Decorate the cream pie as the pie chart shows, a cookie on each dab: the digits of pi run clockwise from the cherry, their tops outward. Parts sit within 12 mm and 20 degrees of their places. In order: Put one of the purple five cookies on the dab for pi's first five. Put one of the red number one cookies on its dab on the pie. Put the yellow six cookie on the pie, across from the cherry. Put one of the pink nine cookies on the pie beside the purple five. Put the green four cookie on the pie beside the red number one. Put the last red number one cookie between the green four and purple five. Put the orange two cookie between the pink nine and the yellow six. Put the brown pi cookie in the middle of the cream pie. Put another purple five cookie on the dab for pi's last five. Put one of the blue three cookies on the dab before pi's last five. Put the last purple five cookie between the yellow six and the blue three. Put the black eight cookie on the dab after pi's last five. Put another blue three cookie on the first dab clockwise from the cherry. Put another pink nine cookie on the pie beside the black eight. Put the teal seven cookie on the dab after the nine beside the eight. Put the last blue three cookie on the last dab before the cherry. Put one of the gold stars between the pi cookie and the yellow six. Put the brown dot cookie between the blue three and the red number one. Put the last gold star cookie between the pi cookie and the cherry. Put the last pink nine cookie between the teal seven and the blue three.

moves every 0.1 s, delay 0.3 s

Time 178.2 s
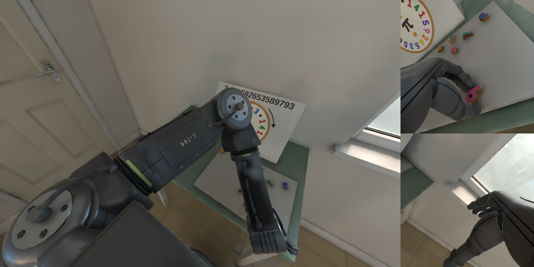C543 R636563283500600500556500583080t513490603i518589604m503590605r489590602l476588586e620527188 L552639291500600500467500406027t512481605i520441605m506441605r492467555l482466549e517546318

Lt500499499i499501500m500501500
Lt500494498i499501500m500502499r500499499
L497495501500501500500t500494498r500500498l500500498
L495486503i500502500m500503499
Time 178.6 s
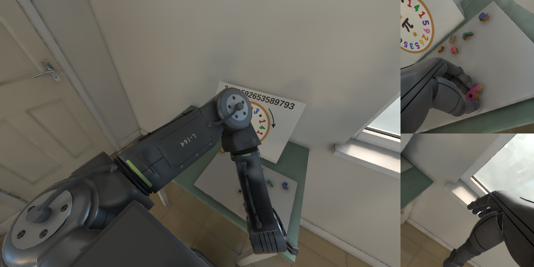C543 R636563283500600500556500583080t513490603i518589604m503590605r489590602l476588586e620527188 L552639291500600500467500406017t513475605i520446605m506446606r492467555l482467550e517546318

L488479511500502500500t500496499r500500498l500500498
L477476524500505500500i500503499r500500498l500500498
L465480538500508500500i500502499r500499498e452476533
L454488549500510500500e436480539
